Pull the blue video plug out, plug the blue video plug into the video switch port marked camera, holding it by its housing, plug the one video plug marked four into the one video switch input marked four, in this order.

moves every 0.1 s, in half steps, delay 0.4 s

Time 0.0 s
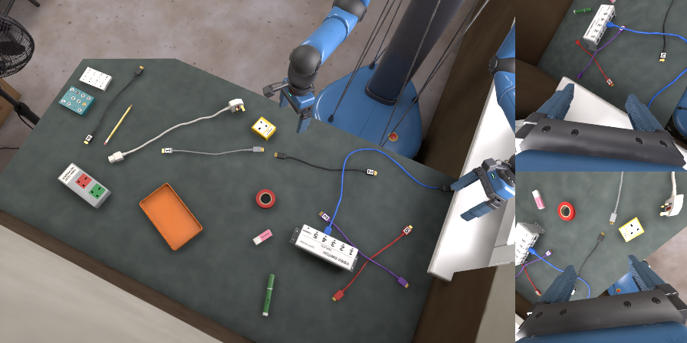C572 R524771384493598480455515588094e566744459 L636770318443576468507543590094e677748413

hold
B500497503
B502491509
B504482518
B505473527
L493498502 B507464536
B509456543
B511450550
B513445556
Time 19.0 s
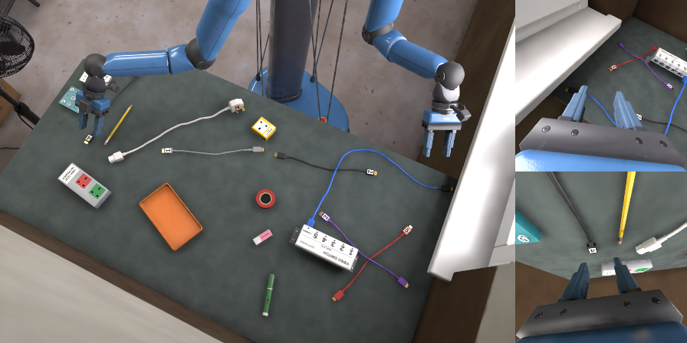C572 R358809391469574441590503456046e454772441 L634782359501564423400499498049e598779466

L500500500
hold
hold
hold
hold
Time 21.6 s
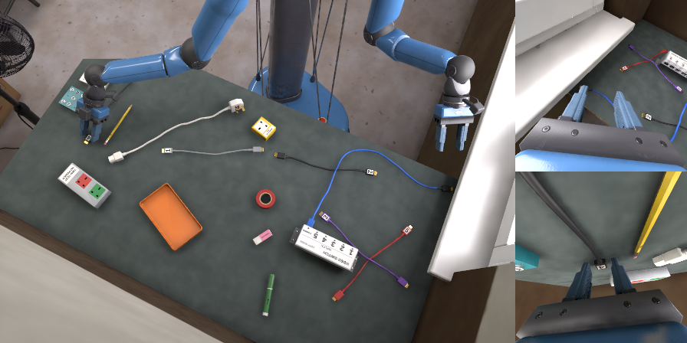C572 R353820389467574442587500450037e451770439 L641781362505564423400500494049e599779466

hold
hold
R500484500
R500468500
R499448502
R501428503498498499500
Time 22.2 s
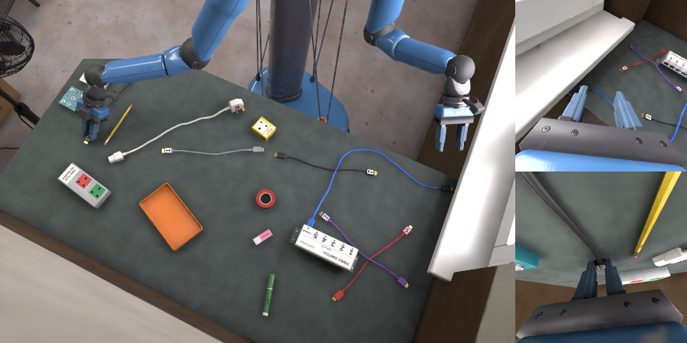C572 R353820389467574442587500450019e451770439 L641781362505564423400500494049e599779466

R504412508
R507402513496500501500
R508398515493500502500
R510396516493500502500
R509396518495500503500
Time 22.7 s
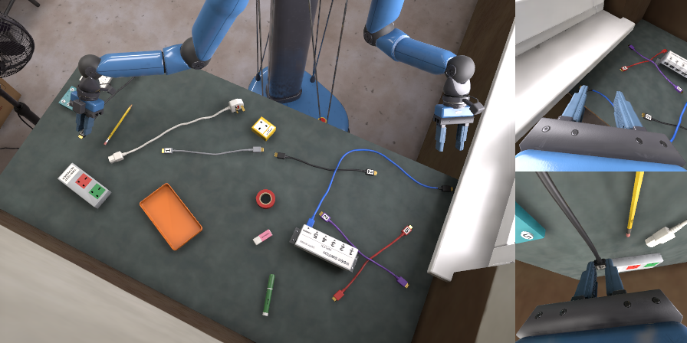C572 R353806390467574441587500451019e451770440 L641781362505564423400500494049e599779466

R509398518495498503500
R509400518495498503500
R508408515495500503500
R507426513495500503500
R506448508
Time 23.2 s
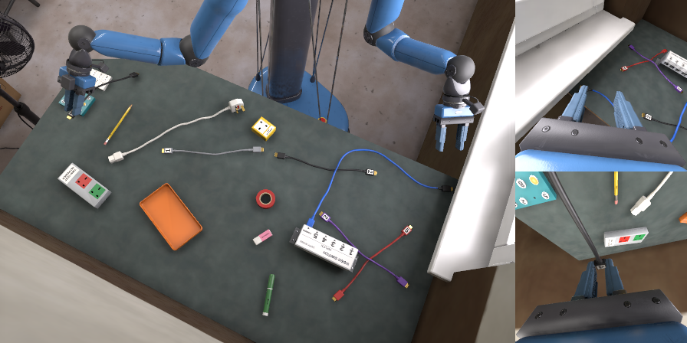C572 R355781394465571438587500450019e449770441 L641781362505564423400500494049e599779466

R503472505
hold
hold
hold
hold
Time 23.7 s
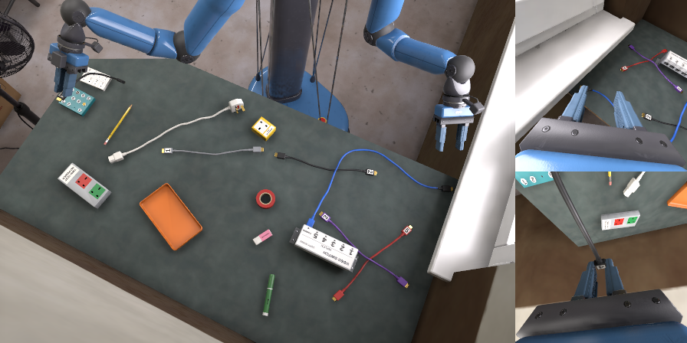C572 R358758398463567435587500451019e443766442 L641781362505564423400500494049e599779466

hold
hold
hold
hold
hold
